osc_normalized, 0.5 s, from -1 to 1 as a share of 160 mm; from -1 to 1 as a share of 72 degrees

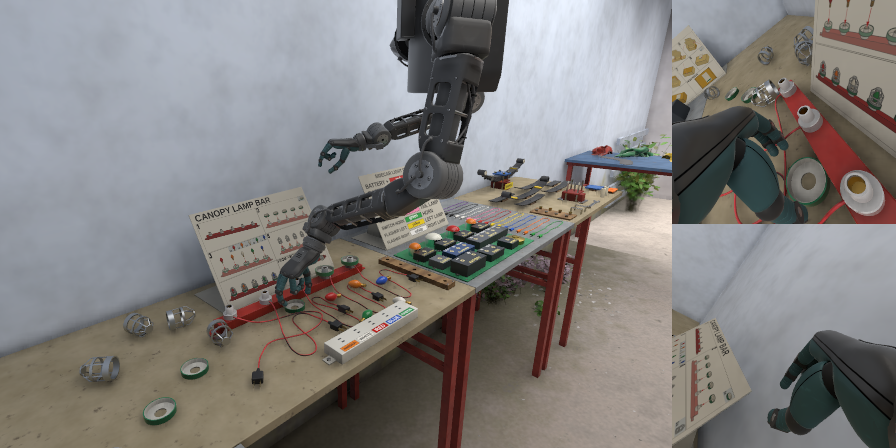R 318 -272 327, 57 10 -81, 80 15 58, 16, tips 15 25 125, 15 69 126, 7 44 74, -10 40 66. L 419 139 47, 0 -1 -100, -77 -64 1, 69, tips 15 -5 124, 23 -89 126, 6 -89 125, -10 -40 66. Base. Camera 335 1123 588, -3 -95 -32, -100 4 -2

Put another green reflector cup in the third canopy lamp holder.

[0.000, 0.000, 0.000, 0.000, 0.000, 0.000, 0.66, 0.000, 0.000, 0.000, 0.000, 0.000, 0.000, 0.000, 0.000, 0.000, 0.000, 0.000, 0.000, 0.028, -0.044, -0.166, 0.004, 0.000, 0.003, -0.44, 0.000, 0.000, 0.000, 0.000, 0.000, 0.000, 0.000, 0.000, 0.000, 0.000, 0.000, 0.000, 0.000, 0.000, 0.000]
